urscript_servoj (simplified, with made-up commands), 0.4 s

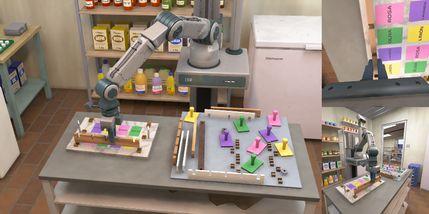R joints 20 62 -21 64 22 57 50, 631 -328 72, 1 1 -100, -100 5 -1, 10. Torso joints 421. Base. Camera 1835 69 1009, -83 -14 -54, -14 99 -3
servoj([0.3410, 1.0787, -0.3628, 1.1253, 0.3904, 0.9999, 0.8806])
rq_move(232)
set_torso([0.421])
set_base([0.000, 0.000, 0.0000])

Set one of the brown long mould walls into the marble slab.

servoj([0.3430, 1.0934, -0.3591, 1.1270, 0.3931, 0.9833, 0.8777])
rq_move(255)
set_base([0.000, 0.000, 0.0001])
